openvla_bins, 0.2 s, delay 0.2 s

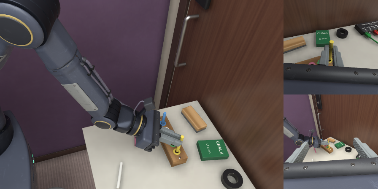R 33 212 279, 36 -56 74, 93 32 -21, 110. L 102 132 690, 87 38 31, -8 73 -67, 8. Camera 1490, 7 -67 -74

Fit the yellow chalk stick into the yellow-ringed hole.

128 128 128 128 128 128 255 128 129 129 128 128 128 13
